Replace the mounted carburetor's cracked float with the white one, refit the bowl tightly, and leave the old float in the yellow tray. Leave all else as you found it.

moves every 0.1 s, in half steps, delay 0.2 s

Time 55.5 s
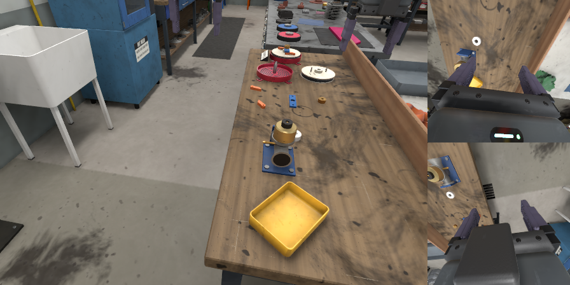C539 R491541416500600500402500518094e451505495 L596549409500600500598500481094e568513492

hold
B504501494
B515503480
B528504463
B539506449
B544506441
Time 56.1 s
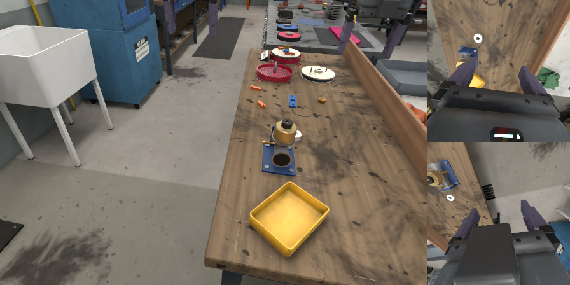C539 R484542411500600500403500524094e449505491 L589549397500600500597500476094e566513482

B544506442
B537506450
B526504464
B511501482
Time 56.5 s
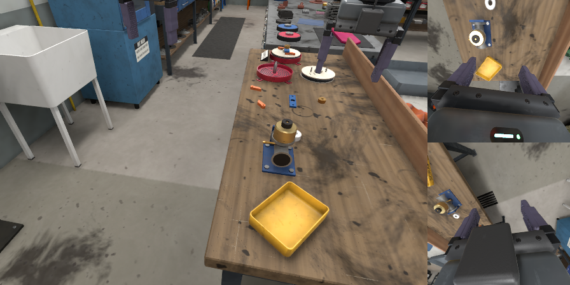C539 R461541396500600500409500541094e441505482 L563549364500600500591500459094e555513453

hold
hold
hold
hold
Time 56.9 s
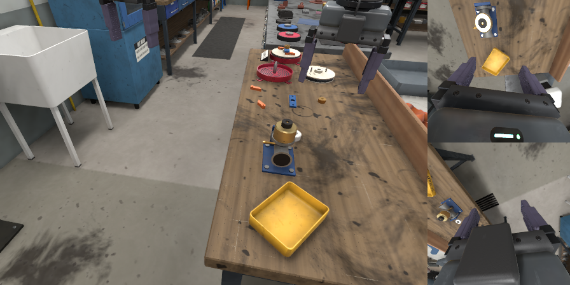C539 R458542396500600500410500543094e440505481 L558549361500600500590500457094e552513448

hold
hold
L497506508500534500460
L494512520500570500460
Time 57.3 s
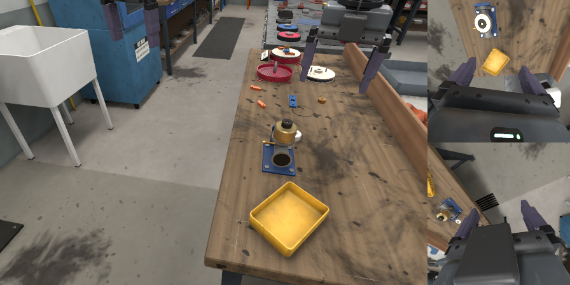C539 R457541395500600500410500543094e439505481 L558549360500600500590500457094e552513449

L491516525500588500460
L491516525500596500500
L491516525500598500460
L492516527500600500468
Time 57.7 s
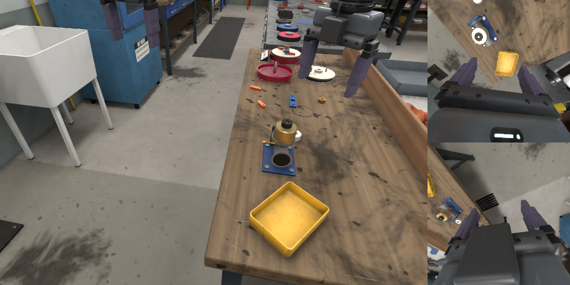C539 R457541395500600500410500543094e439505481 L556552365500600500547500412076e547514453

L492514527500598500500
L491514528500598500500
L489516527500598500500
L489516527500598500500
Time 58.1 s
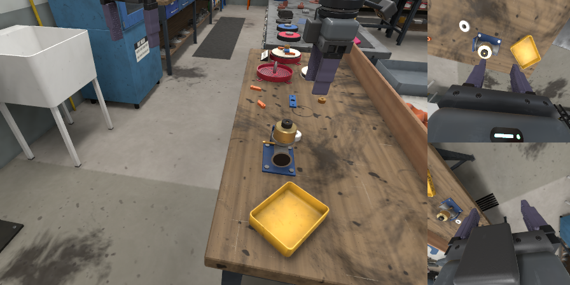C539 R457541395500600500410500543094e439505481 L554555370500600500482500402053e543514457

L491514528500598500500
L491514528500598500500
L492514527500598500500
L491512525500596500500
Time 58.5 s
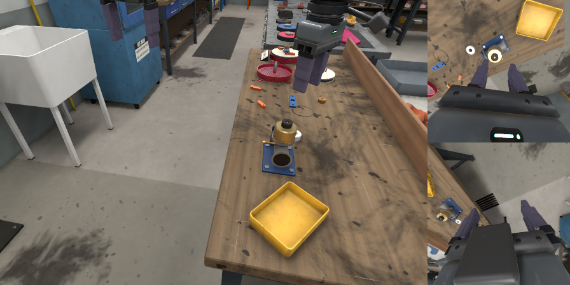C539 R457541395500600500410500543094e439505481 L552559377500600500414500449044e536514462

L491510522500586500500
L492508518501568499500
L497504511501536499500
L498502504500510500500
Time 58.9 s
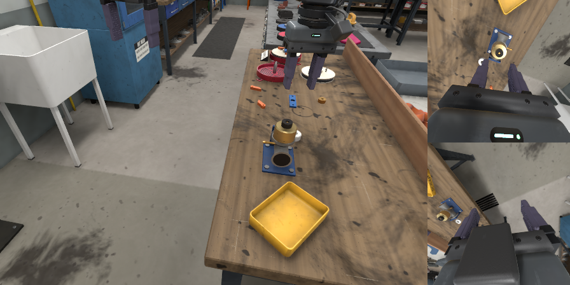C539 R457541395500600500410500543094e439505481 L550561382500600500400500506044e532514464

L500500500
hold
hold
R500510500e500510500 L500510500e501510501
R500526500e500526500 L500526500e501526501
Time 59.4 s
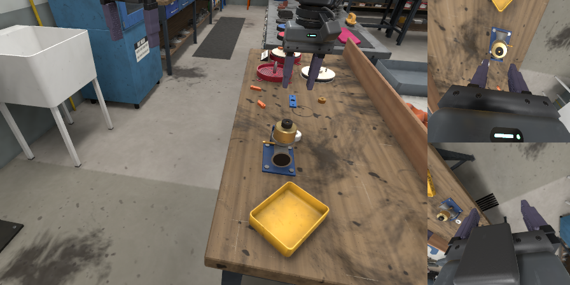C539 R457541395500600500410500543094e439505481 L550561383500600500401500516044e531514464

R501540501e500538500 L501540501e501538501
R500548500e501542501 L500548500e507542502
R500548500e501542501 L500548500e507542502
R500542500e501542501 L500544500e503540500
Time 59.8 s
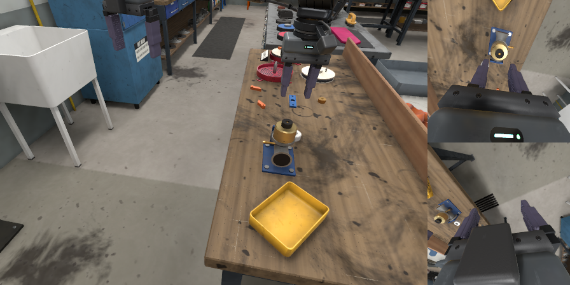C539 R457550395500600500410500543094e440512481 L550569383500600500401500516044e532521465

R500540500e500540500 L499540499e500540500
R500534500e499538499 L500532500e493538498
R500518500e497530497 L500518500e489530497
Le492514497
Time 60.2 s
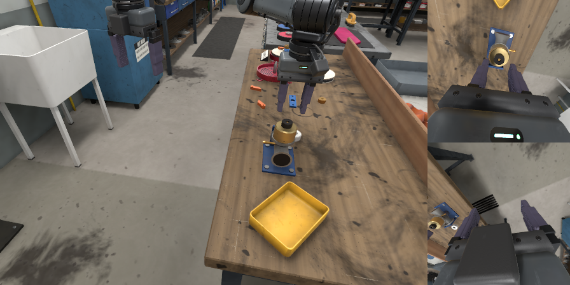C539 R458558395500600500410500543094e440519482 L550578383500600500401500516044e533528465

hold
hold
L501502501
R500502500
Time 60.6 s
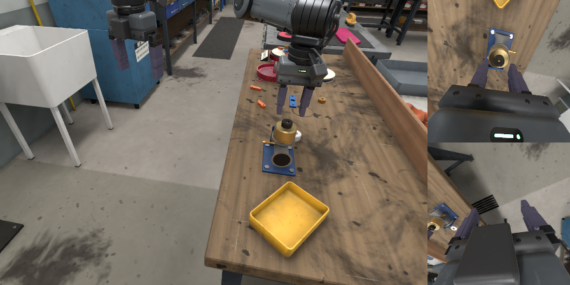C539 R457559395500600500410500543094e439523481 L550579383500600500401500516044e531532464

L500506500
L499516499
R500500500 L499526499
L501532499501500501500
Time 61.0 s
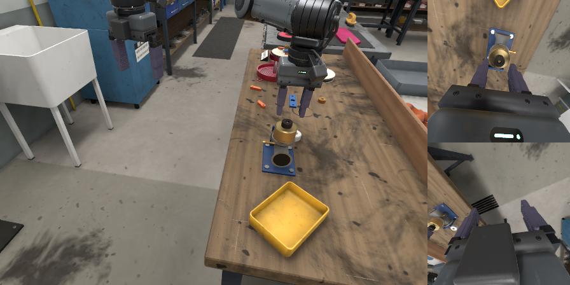C539 R457559395500600500410500543094e439523481 L550581383500600500401500516044e533532465

L501532499
L500524500
L500514500
hold
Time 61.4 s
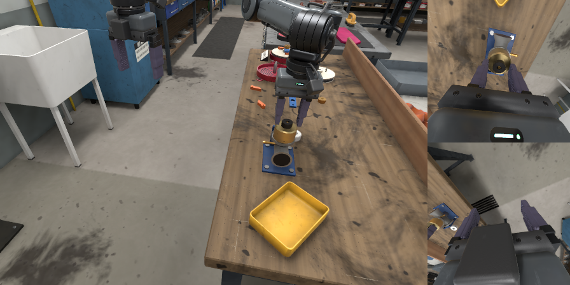C539 R457559395500600500410500543094e439523481 L550586382500600501401500516044e537533465

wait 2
L500500500500500500460
L500500500500500500460
L500500500500500500460
hold
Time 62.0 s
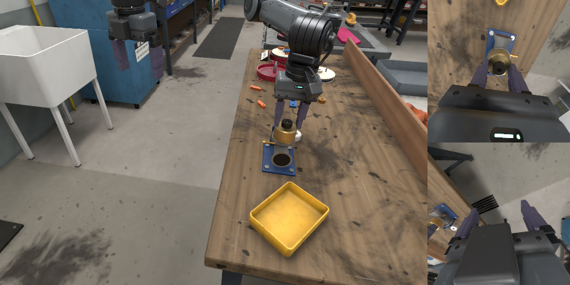C539 R457559395500600500410500543094e439523481 L550588382500600501401500516044e539533465

L500500500500500500470
hold
L501500501500498500500
L500500500500484500500
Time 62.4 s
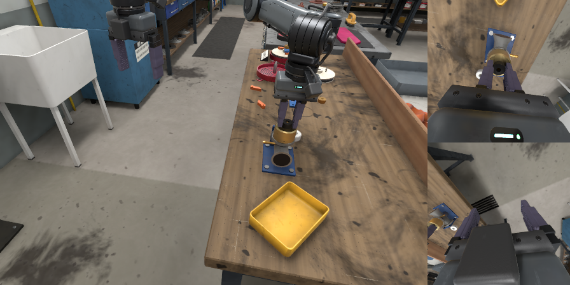C539 R457559395500600500410500543094e439523481 L549588382500600501401499516026e539533465

L500500500500466500500
L500500500500446500500
L500500500500430500500
L500500500500412500500
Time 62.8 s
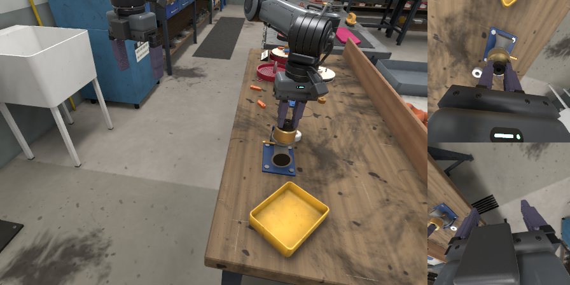C539 R457559395500600500410500543094e439523481 L549588382499600500400500491026e539533467

L499500499500400500500
L499500499501394499500
L499500499501392499500
L499500499501392499500
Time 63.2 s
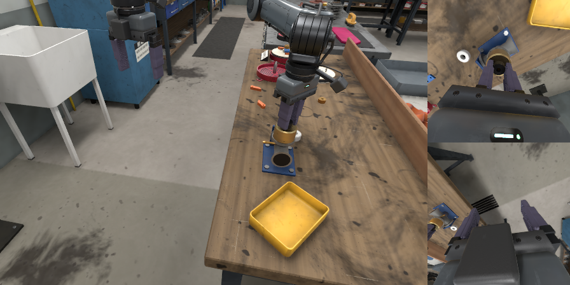C539 R458559396500600500410500543094e439523481 L550588382499600500433500426026e542533470

L499500499501392499500
L497500497501392499500
L497500497501394499500
L497500497500392500500
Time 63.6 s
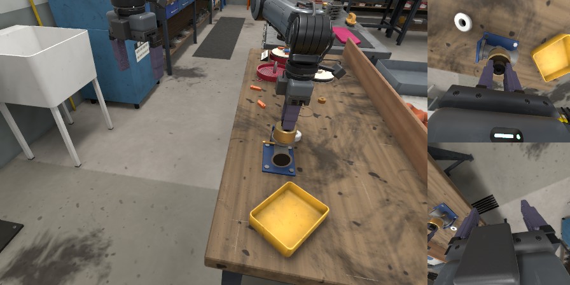C539 R458559395500600500410500543094e439523481 L550588383500600500510500400026e545533473

L497500497500392500500
L497500497500392500500
L497500497500394500500
L497500497500394500500
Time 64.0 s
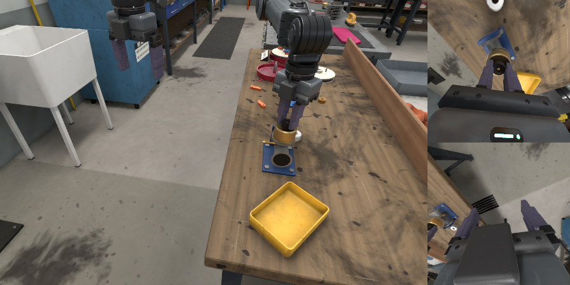C539 R458559395500600500410500543094e439523481 L550588383500600500580500440026e549533473

L497500497500392500500
L499500496500392500500
L499500496500392500500e520498478
L499500496500392500500
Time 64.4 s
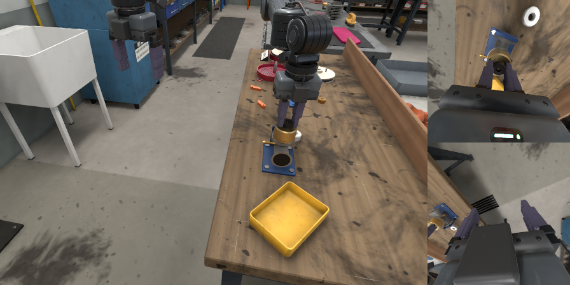C539 R458559395500600500410500543094e439523481 L549587383500600500600500508026e551533472

L499500496500392500500
L499498496500394500500
L500498497500392500500
L500498497500392500500
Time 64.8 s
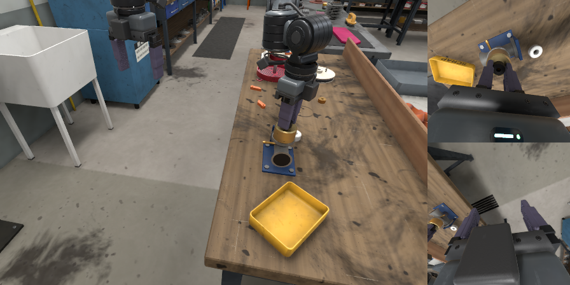C539 R457559395500600500410500543094e439523481 L549587383500600500561500579026e555533468

L500498497500392500500
L500498497500392500500e509498483
L500498497500392500500e504500493
L500498497500394500500e503500497
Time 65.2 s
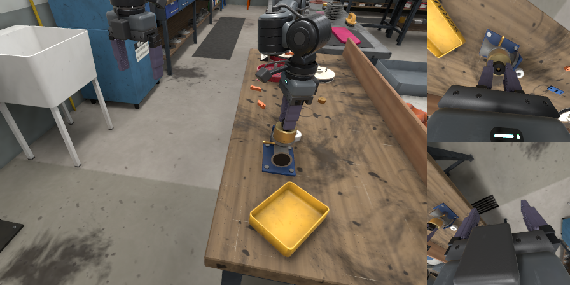C539 R457559395500600500410500543094e439523481 L549587383500600500472500596026e559532462

L499498499500392500500e500500500
L499498499500392500500e499500501
L499498499500392500500e501500499
L499498499500392500500e503500497
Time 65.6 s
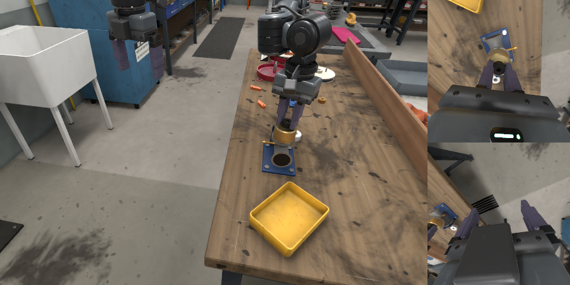C539 R458559395500600500410500543094e439523481 L549587382500600500410500545026e559532462

L499498499500402500500
L499498499500442500500
hold
L499500499500498500500
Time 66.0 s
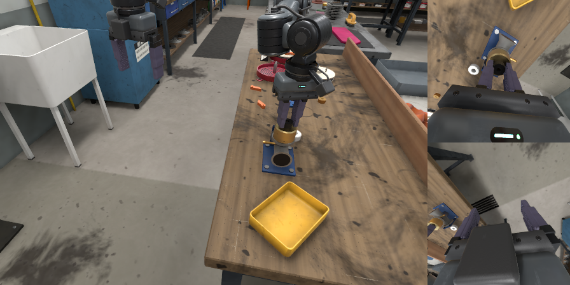C539 R457559395500600500410500543094e439523481 L550587382500600500402500480026e560532461

hold
L499500499500500500511
hold
hold
hold
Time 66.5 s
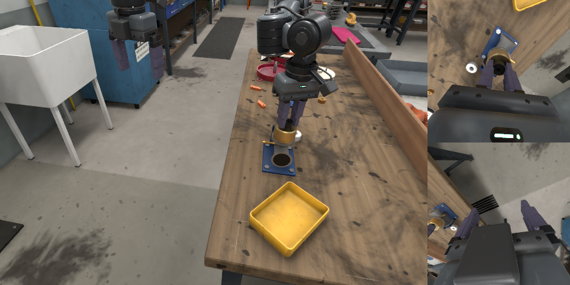C539 R458559395500600500410500543094e439523481 L549587382500600500402500478028e560532461

L500500500500512500500
L501500501500552500500
L499500501500590500500
L499500501500606500500
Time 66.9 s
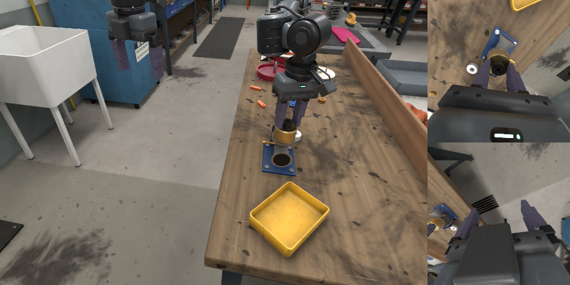C539 R457559395500600500410500543094e439523481 L549587382500600500401500488037e560532461

L500500500500608500500
L501500501500608500500
L500500500500608500500
L500500500500608500500
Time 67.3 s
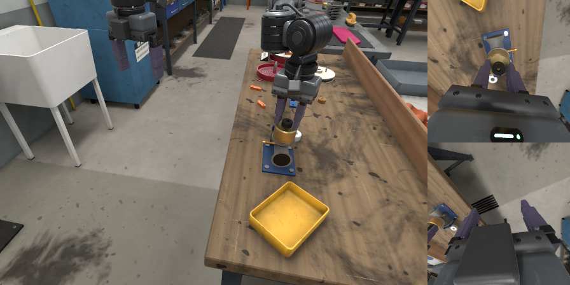C539 R457559395500600500410500543094e439523481 L549587382500600500429500571037e556533467

L500500500499608501500
L500500500499606501500
L500500500500608500500
L500500500500608500500
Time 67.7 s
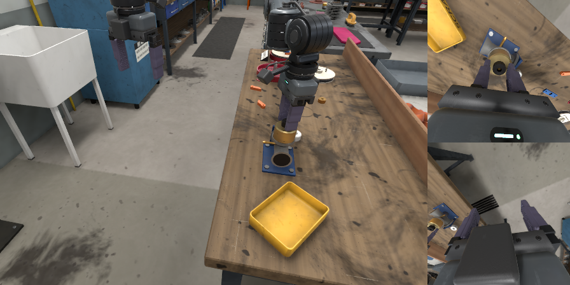C539 R457559395500600500410500543094e439523481 L549587382500600500494500600037e554533470

L500500500500606500500
L500500500500606500500
L500500500500608500500
L500500500500608500500
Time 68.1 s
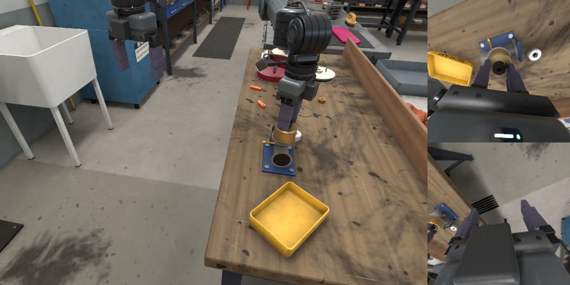C539 R457559395500600500410500543094e439523481 L549587382500600500570500571037e550533472

L500500500500608500500
L499500499500608500500
L500500500500608500500
L500500500500608500500
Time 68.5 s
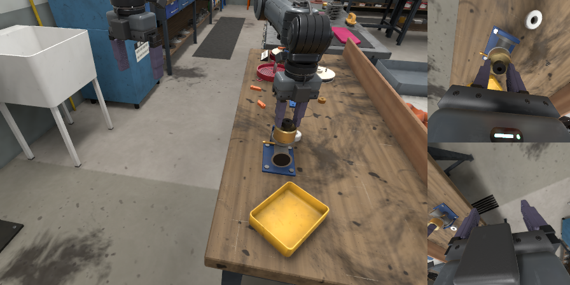C539 R457559395500600500410500543094e439523481 L549587382500600500599500486037e546533473

L500500500501608501500
L500500500500606500500e478500480
L500500500500606500500
L500500500500608500500
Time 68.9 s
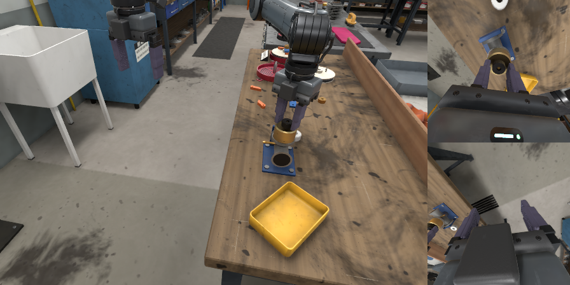C539 R457559395500600500410500543094e439523481 L549587382500600500556500417037e542533470

L500500500500608500500
L500500500500608500500
L500500500500608500500
L500500500500608500500
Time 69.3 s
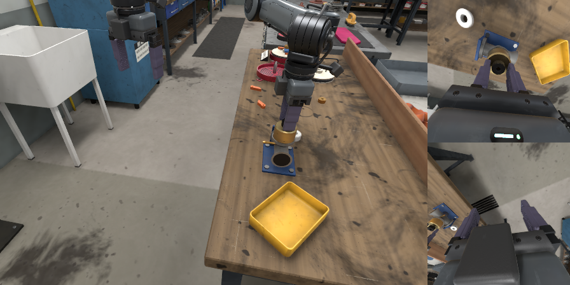C539 R457559395500600500410500543094e439523481 L549587382500600500487500401037e539533466

L500500500500608500500e488498481
L500500500500608500500e493498493
L500500500500608500500e500500500
L500500500500608500500e500500500
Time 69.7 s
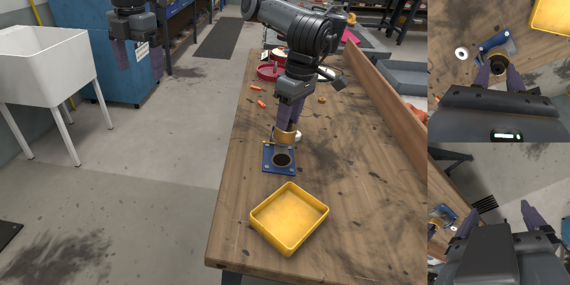C539 R457559395500600500410500543094e439523481 L549587382500600500412500452037e536532462

L500500500500598500500e497500497
L500500500500558500500
hold
hold
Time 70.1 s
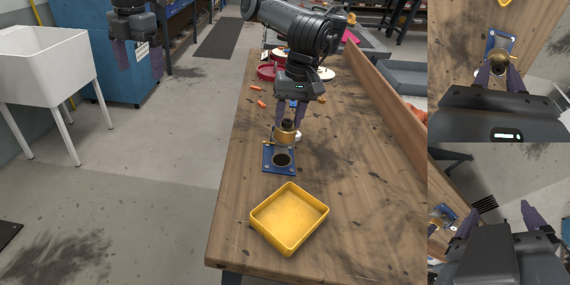C539 R457559395500600500410500543094e439523481 L549587382500600500401500514037e536532461

L500500500500500500463
hold
hold
hold
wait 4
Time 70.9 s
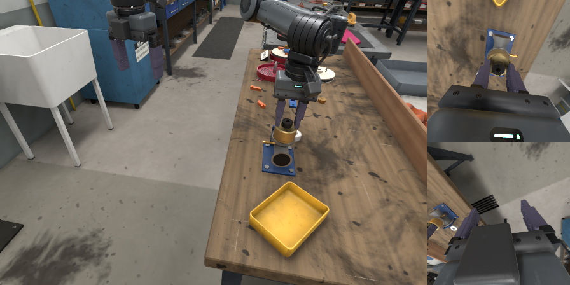C539 R457559395500600500410500543094e439523481 L549587382500600500402500518037e536532461

L500498500500498500500
L500498500500470500500
L500498500500426500500
L500498500500400500500
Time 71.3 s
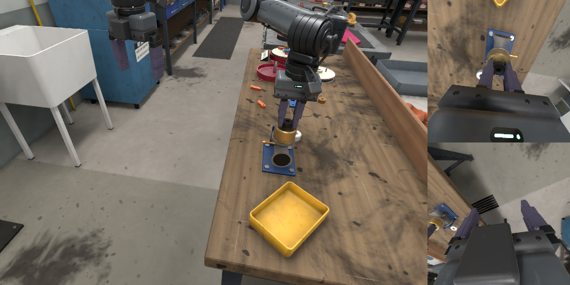C539 R457559395500600500410500543094e439523481 L549587382500600500401500517025e536532461

L497498500500394500500
L497498500500392500500
L497498500500390500500
L497498500500390500500
